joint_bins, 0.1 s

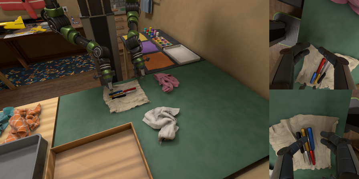R joints -38 -12 90 -31 -48 -128, 378 -45 47, 0 1 -100, -100 0 0, 35, tips 0 -27 146, 12 25 147, -12 25 147. L joints -18 -25 101 -28 -44 -134, 333 175 53, -1 0 -100, 98 22 -1, 22, tips 0 20 145, 12 -19 147, -12 -19 146. Torso joints 792. Base. Camera 986 -65 600, -68 21 -70, 32 95 -4

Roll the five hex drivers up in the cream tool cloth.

128 124 131 129 128 128 50 128 129 128 128 127 128 128 127 128 125 129 126 126 127 132 45 128 128 128 128 128 128 128 128 128 128 128 128 128
